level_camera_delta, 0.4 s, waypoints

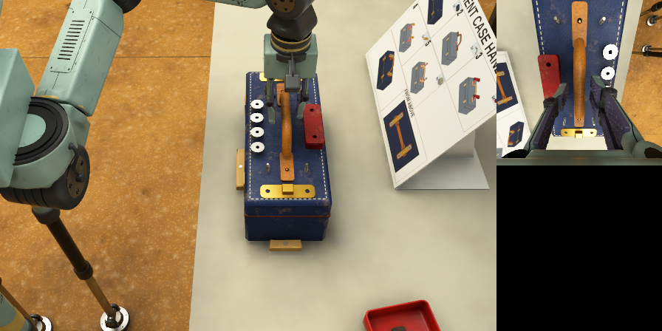R 61 653 649, 0 100 0, -100 0 0, 36. Base. Camera 1639, -1 78 62, 100 1 0

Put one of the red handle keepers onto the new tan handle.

R502474502500499499507 B500500500
